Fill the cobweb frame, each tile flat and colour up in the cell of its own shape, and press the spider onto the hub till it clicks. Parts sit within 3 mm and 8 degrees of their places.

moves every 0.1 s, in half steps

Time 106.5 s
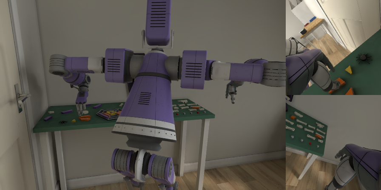C514 R633574535500600500512500599072t515488623i515606624m506544574r490540566e626521436 L399601540500600501484499599017t515475625i516431625m506456574r490460566e391521502

L454512481497466501500
L477510492499484502500
hold
L498502499500500500500
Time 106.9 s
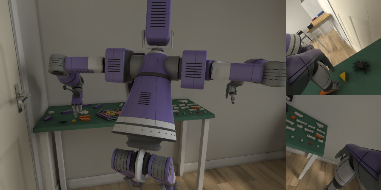C514 R633574535500600500512500599072t515488623i515606624m506544574r490540566e626521436 L394603538500600500473500596017t515475625i516431625m506456574r490460566e391521500

L500500500
hold
hold
hold
L490508498
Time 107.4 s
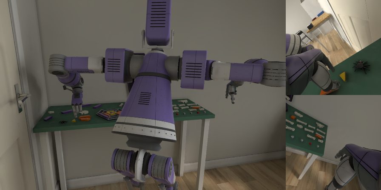C514 R633574535500600500512500599072t515488623i515606624m506544574r490540566e626521436 L394603538500600500473500596017t515475625i516431625m506456574r490460566e391521500

L482516496500502500500e500508500
L482522496
L488526497
L495526498
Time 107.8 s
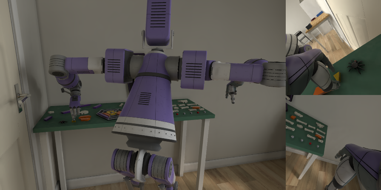C514 R633574535500600500512500599072t515488623i515606624m506544574r490540566e626521436 L391608537500600500474500597017t515475625i516431625m506456574r490460566e391522501

L498522499t500496500i500503500
L500514500t500494500i500505500
Lt500494500i500505500
Lt500497500
Lt500495498i500506498m500500499r500500499
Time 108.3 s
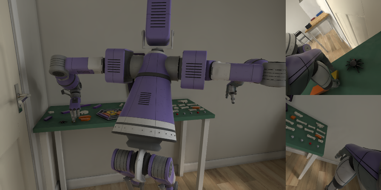C514 R633574535500600500512500599072t515488623i515606624m506544574r490540566e626521436 L391610537500600500474500597011t515471625i516434626m506456574r490460566e391522503

Lt501490497i501511497m500500497r500500497
L500500500t501485495i502514495
L500492500m500500497r500500497
L500482500i502514496m500500497r500500497
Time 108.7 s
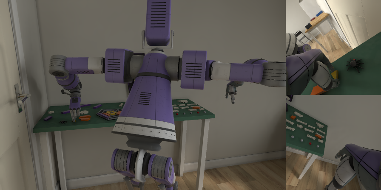C514 R633574535500600500512500599072t515488623i515606624m506544574r490540566e626521436 L391609537500600500474500597010t515470624i516435625m506456571r490460562e391522502

L500470500t501486496m500500497r500500497
L500464500m500500497r500500497
L500476500
L500492500m500500497r500499497
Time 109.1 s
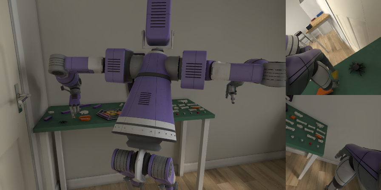C514 R633574535500600500512500599072t515488623i515606624m506544574r490540566e626521436 L391603537500600500474500597010t515470624i516435625m506456568r490460559e391521500

L500500500
Lm500500497
L502498501m500500497r500499499
L507488503499494502500
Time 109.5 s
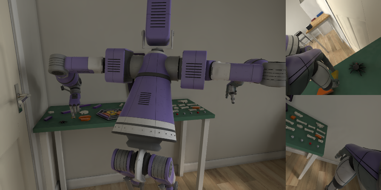C514 R633574535500600500512500599072t515488623i515606624m506544574r490540566e626521436 L391603538500600500473500596010t515470624i516435625m506456563r490458557e391521500

L517480510500482500500e500508500
L537482525498460499500e499514502
L557488539500438500500
L573494548500424500500
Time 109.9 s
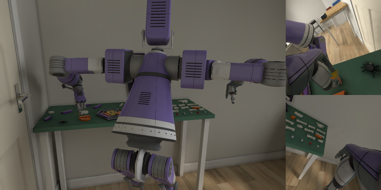C514 R633574535500600500512500599072t515488623i515606624m506544574r490540566e626521436 L400600544499600500442500582010t515470624i516435625m506456563r490458556e391523501

L579498553500416500500
L581500554501412498500e501516498
L585500556501410498500e501512487
L585500556501410498500e502508481
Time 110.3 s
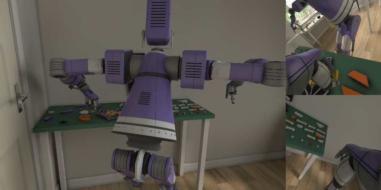C514 R633574535500600500512500599072t515488623i515606624m506544574r490540566e626521436 L417599555500600499405500532010t515470624i516435625m506456563r490458556e391525501

L583500555501410498500e503508479
L583500555503410499500
L581500554502414501500
L573502548502422501500
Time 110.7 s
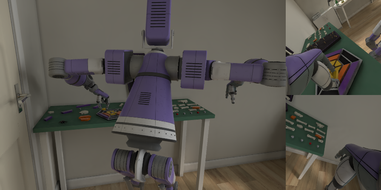C514 R633574535500600500512500599072t515488623i515606624m506544574r490540566e626521436 L434600567499600498405499469010t515470624i516435625m506456563r490458556e391524498

L565504545503428499500
L559506540503436499500
L553508533503446499500
L549510529503454499500
